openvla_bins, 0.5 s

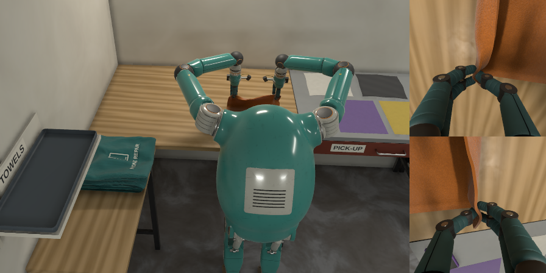R 380 -213 2146, 0 65 76, 5 -76 65, 0, tips 0 -7 146, 12 7 148, -12 5 147. L 156 -222 2164, 0 70 71, -5 71 -70, 0, tips 0 3 145, 12 -10 146, -12 -10 146. Base. Camera 2074, 0 -78 -63

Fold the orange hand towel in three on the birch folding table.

127 147 103 141 129 127 0 128 128 128 128 128 128 128 128 128 127 144 108 133 128 128 1 128 128 128 128 128 128 128 128 128 128 128 128
